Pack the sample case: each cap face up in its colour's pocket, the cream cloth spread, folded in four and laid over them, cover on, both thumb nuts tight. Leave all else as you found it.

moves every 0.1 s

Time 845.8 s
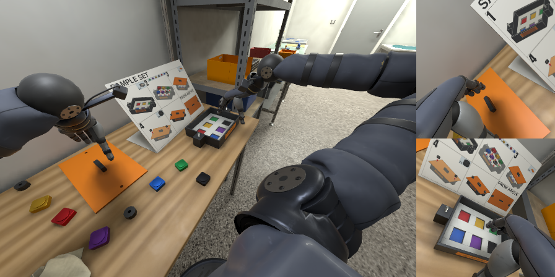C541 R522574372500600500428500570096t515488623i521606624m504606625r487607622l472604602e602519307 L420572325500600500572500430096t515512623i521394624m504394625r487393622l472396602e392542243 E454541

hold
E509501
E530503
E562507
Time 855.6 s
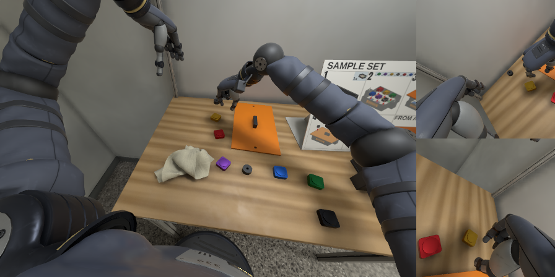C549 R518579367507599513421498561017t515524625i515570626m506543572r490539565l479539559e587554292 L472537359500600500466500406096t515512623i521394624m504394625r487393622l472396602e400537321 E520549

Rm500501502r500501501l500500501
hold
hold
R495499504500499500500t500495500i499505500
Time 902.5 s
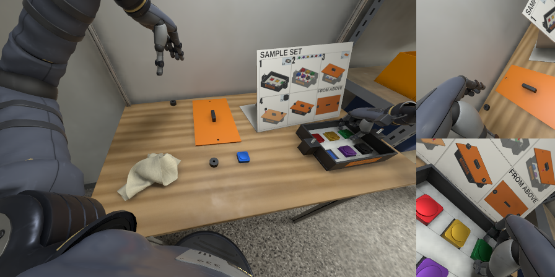C549 R636596346513599504481498598024t515520624i515574626m507545563r490543556l478542551e632542242 L472537359500600500466500406096t515512623i521394624m504394625r487393622l472396602e400537321 E520549

R500496498t500497500i500503500
Rm500499504r500499502l500499501
R500500500m500500506r500498506l501498505
Rm500500506r500499505l500499504
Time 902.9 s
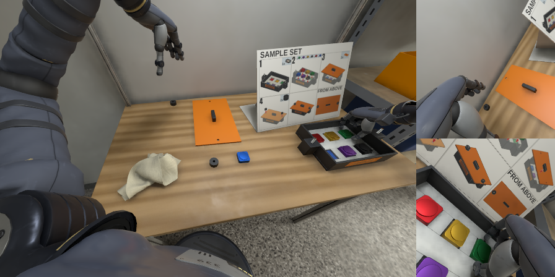C549 R636595346513599504481498598028t515517624i515576626m507544568r490541559l478540554e632542241 L472537359500600500466500406096t515512623i521394624m504394625r487393622l472396602e400537321 E520549

Ri500501500m500500506r500499503l500499503
Rm500499505r500500502l501498503
R500495500m500499504l501498503
R500486500r500500502
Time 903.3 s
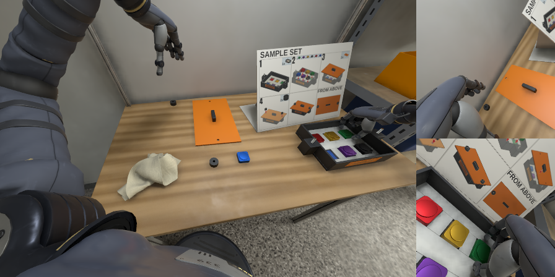C549 R636594346513599504481498598028t515517624i515577626m507543573r490541562l479538557e632542241 L472537359500600500466500406096t515512623i521394624m504394625r487393622l472396602e400537321 E520549

R495474499r500500502
R486464496l500501501
R472463493t500495500i500504500r500500502e500483492
R457472489500501500500l500501501e500483491
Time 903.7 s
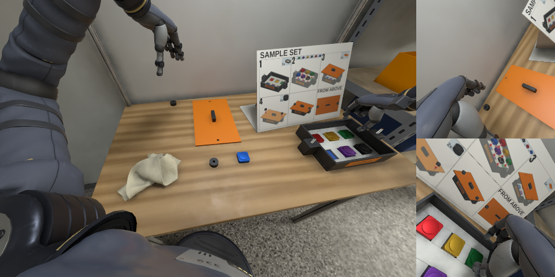C549 R628581344513599505482498598031t515515624i514579626m507543574r490541565l479539559e632537239 L472538359500600500466500406096t515512623i521394624m504394625r487393622l472396602e400537321 E520549

R446485487l500500501e499485493
R443494486499501500500r500499501
R442498486500501500500
R442500486500502501500
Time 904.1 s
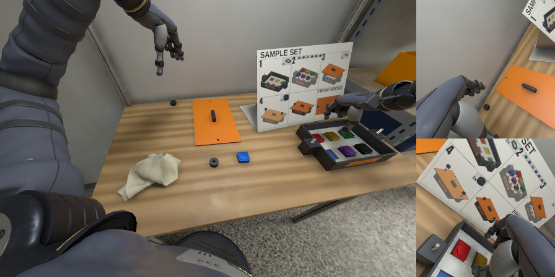C549 R603578338514599505483498599035t515512624i514581626m507543574r490540566l478539559e632532237 L472537359500600500466500406096t515512623i521394624m504394625r487393622l472396602e400537321 E520549

R442500486
R442500487e493487513
R442500486499501500500
R442499486499502500500
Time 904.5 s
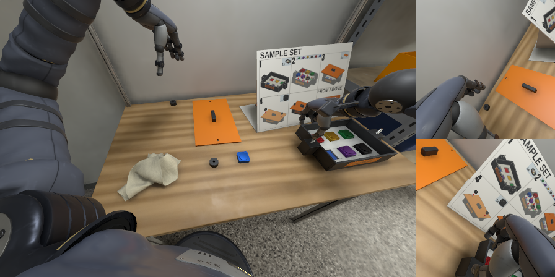C549 R578578332514599504485498599035t515512624i514581626m507543574r490540566l478539559e629527243 L472538359500600500466500406096t515512623i521394624m504394625r487393622l472396602e400537321 E520549

R442500486
R443500486500501501500e481484528
R443500486500501500500e476482531
R442501486500502500500e471483535
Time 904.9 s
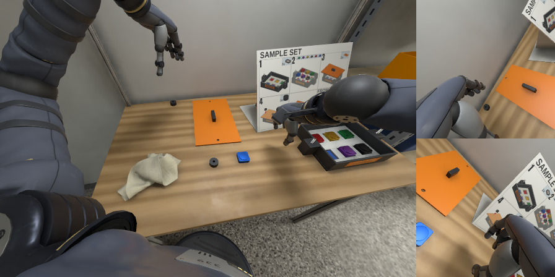C549 R554578326514599504487498599035t515512624i514581626m507543574r490540566l478539559e620520255 L472537359500600500466500406096t515512623i521394624m504394625r487393622l472396602e400537321 E520549

R445503487e469486535
R450506489e468488533
R458512490500501500500
R468518492
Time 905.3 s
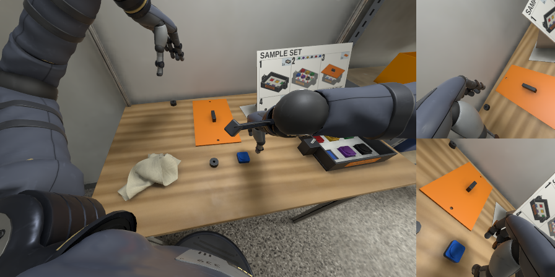C549 R534582321514599504489498599035t515512624i514581626m507543574r490540566l478539559e607516270 L472538359500600500466500406096t515512623i521394624m504394625r487393622l472396602e400537321 E520549

R479520494
R491520497
R498515499
hold
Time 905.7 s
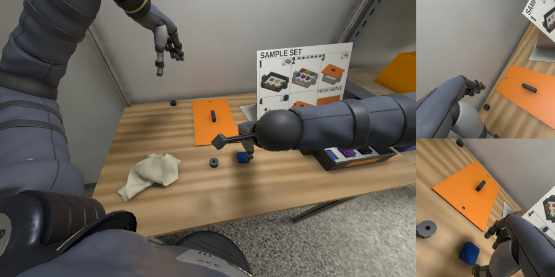C549 R530589320514599503489498599035t515512624i514581626m507543574r490540566l478539559e602519276 L472538359500600500466500406096t515512623i521394624m504394625r487393622l472396602e400537321 E520549

R500501500
hold
hold
R500507499t501504500i501497500
R499514498t501508499i501492499m500500498r500501498l501501499
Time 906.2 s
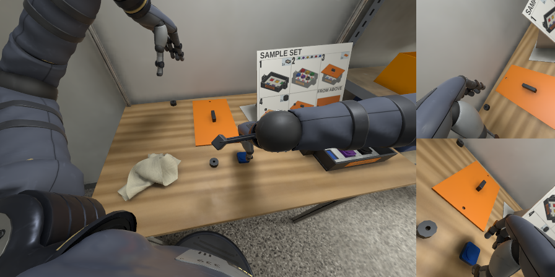C549 R529590320514599504489498599034t515513624i515580626m507543574r490540566l478539559e602520276 L472538359500600500466500406096t515512623i521394624m504394625r487393622l472396602e400537321 E520549

R499518499t500504500i500497500m499500500r499500500l501500500
R499518499t500502500i500497500m500500501r500500501e499507505
R499516499500500501500t500503500i500496500l500500501
R500513499t500503500i500495500
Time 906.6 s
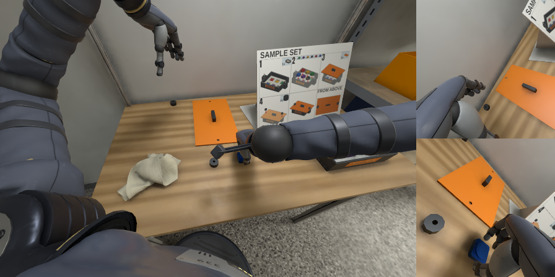C549 R529597319514599503489498599027t515517624i515576625m506543574r490540566l479539559e601523279 L472538359500600500466500406096t515512623i521394624m504394625r487393622l472396602e400537321 E520549

R500507500t500504500i500496500
Rt500503500i500501500
Ri500496499r500500499
Rt500507499i501491498m500500497r500500497l500500498
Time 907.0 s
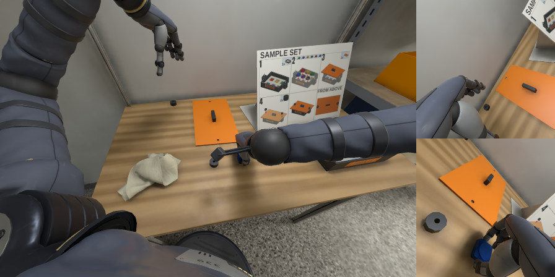C549 R529599319513599503489498599022t515520624i515573625m507543574r490540566l479539560e601525279 L472538359500600500466500406096t515512623i521394624m504394625r487393622l472396602e400537321 E520549

R500499500t501512498i502485497
R500490500t501513497m500500497r500500497l501500497
R501478500t501514497i501486497m500500497r500500497
R506464500m500500497l501501497
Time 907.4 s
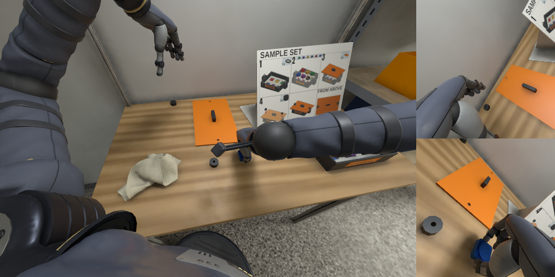C549 R529595319513599503489498599021t515521624i515571625m507543571r491540562l479539557e602522278 L472538359500600500466500406096t515512623i521394624m504394625r487393622l472396602e400537321 E520549

R514455500m500500497r500500497e514475475
R532460500500499500500m500500497r500500497l500500498e527483464
R549473501m500500497l500500498e539497455
R559486501500498500500m500500497r499501497l500500498e543510451
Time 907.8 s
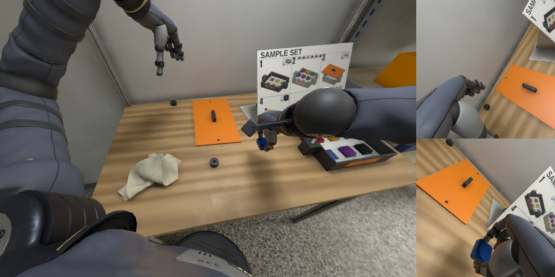C549 R545578320513599504488498599021t515521624i514571625m507543566r491540559l479540554e613516263 L472538359500600500466500406096t515512623i521394624m504394625r487393622l472396602e400537321 E520549

R562494501500498500500e540516450
R562498501499498500500m500501498l500501498e535519451
R561499501e529521453
R561500501500498499500m500501498r500501499e523521455
